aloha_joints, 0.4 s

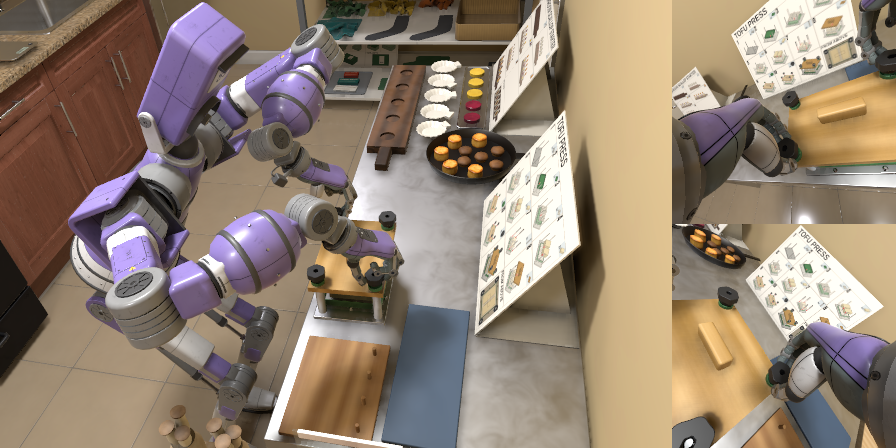R joints 147 57 -104 111 -91 58 -154, 543 -161 134, 0 0 -100, 86 51 0, 32, tips 14 22 124, 24 69 125, 6 69 126, -10 40 66. L joints 152 19 -98 125 85 -99 127, 421 14 134, 0 0 -100, -91 -42 0, 30, tips 16 -24 125, 24 -69 126, 6 -69 125, -10 -40 66. Torso joints 334. Base. Camera 727 -914 936, -24 72 -65, 97 23 -10
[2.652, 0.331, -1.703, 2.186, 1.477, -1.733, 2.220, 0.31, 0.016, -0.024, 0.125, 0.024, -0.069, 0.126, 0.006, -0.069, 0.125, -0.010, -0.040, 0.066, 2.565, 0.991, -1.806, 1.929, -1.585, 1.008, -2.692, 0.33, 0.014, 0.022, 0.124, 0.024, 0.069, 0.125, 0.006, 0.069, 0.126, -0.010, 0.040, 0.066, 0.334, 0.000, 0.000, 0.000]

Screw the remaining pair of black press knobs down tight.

[2.606, 0.555, -1.672, 2.315, 1.314, -1.439, 1.654, 0.15, 0.016, -0.035, 0.122, 0.023, -0.062, 0.124, 0.006, -0.064, 0.124, -0.010, -0.041, 0.061, 2.600, 0.849, -1.826, 2.023, -1.891, 1.364, -1.782, 0.15, 0.017, 0.038, 0.121, 0.023, 0.063, 0.124, 0.006, 0.060, 0.123, -0.010, 0.040, 0.061, 0.334, 0.000, 0.000, 0.000]
